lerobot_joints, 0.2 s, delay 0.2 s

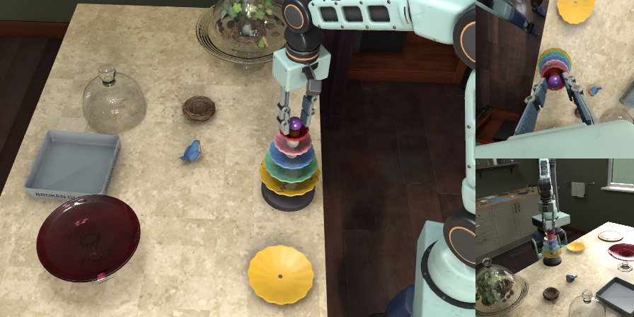R joints 38 13 5 106 -1 62 -164, 393 -240 245, 0 0 -100, 75 66 0, 39. Torso joints 441. Base. Camera 304 624 1143, 16 -62 -77, -97 -24 0
{"j1.pos": 38.2, "j2.pos": 12.5, "j3.pos": 5.2, "j4.pos": 105.6, "j5.pos": -1.0, "j6.pos": 62.0, "j7.pos": -163.6, "grip.pos": 28, "t1.pos": 440.9, "forward.pos": 0.0, "left.pos": 0.0, "turn_left.pos": 0.0}

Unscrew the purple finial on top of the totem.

{"j1.pos": 34.1, "j2.pos": 12.3, "j3.pos": 0.5, "j4.pos": 105.7, "j5.pos": 0.2, "j6.pos": 61.9, "j7.pos": -126.7, "grip.pos": 28, "t1.pos": 440.9, "forward.pos": 0.0, "left.pos": 0.0, "turn_left.pos": 0.0}
